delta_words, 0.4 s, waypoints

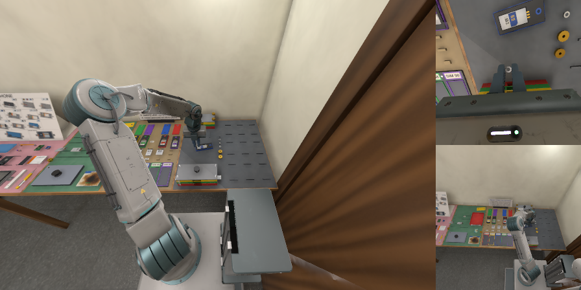R -117 592 548, -1 100 1, 100 1 3, 11. Base. Head -91 47. Camera 704, 0 74 68, 100 0 0

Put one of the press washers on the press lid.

R left 65 down 5 near 90 tipaway 0 close 3 B500500500 E501500
